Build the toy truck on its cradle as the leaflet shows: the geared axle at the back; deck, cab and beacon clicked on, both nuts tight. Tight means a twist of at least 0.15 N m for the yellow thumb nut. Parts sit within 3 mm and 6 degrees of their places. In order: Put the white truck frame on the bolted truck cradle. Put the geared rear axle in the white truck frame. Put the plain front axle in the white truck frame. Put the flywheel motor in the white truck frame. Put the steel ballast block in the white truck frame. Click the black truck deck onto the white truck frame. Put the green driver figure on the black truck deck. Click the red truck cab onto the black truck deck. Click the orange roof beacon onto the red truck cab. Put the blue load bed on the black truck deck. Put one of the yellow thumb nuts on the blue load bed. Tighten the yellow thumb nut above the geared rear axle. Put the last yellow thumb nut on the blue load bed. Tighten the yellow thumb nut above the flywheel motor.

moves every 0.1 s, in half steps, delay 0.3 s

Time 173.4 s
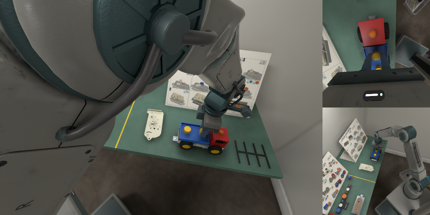C548 R544617325500600500470500405025e492506277

R500500500500612500500
R500500500500612500500
R500500500501612498500e472506531
R500500500501612498500
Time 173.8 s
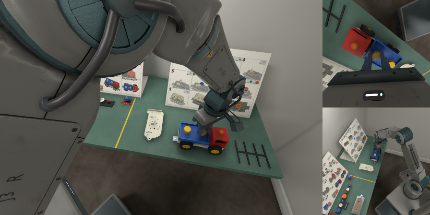C548 R544617325500600500405500468025e485507284

R500500500498612499500
R500500500498612499500
R500500500500612500500
R500500500500612500500
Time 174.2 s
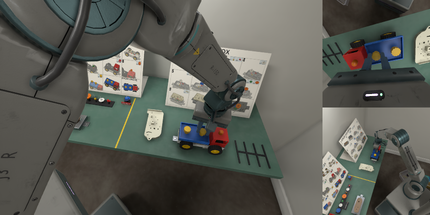C548 R544617325500600501413499549025e480509290

R500500500500612500500e472516534
R500500500500612500500
R500500500500612500500
R500500500500612500500
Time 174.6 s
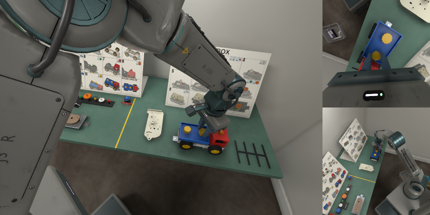C548 R544617325500600501468499595025e476510295

R500500500500612500500
R499500502500612500500
R499500502500612500500e478528531
R500500500502612501500
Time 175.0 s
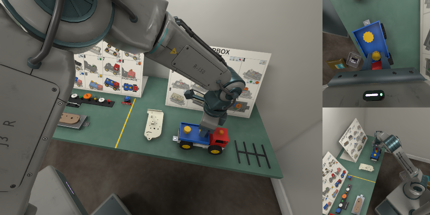C548 R544617325500600501549499587025e471514301

R498500499500612500500
R498500499500612500500e479532529
R500500500500612500500
R499500502500610500500
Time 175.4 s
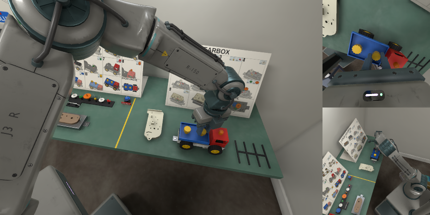C548 R544617325500600501598500521025e467520307

R499500502502612501500
R499500502502612501500e487534523
R499500502502604501500
R499500502502566501500
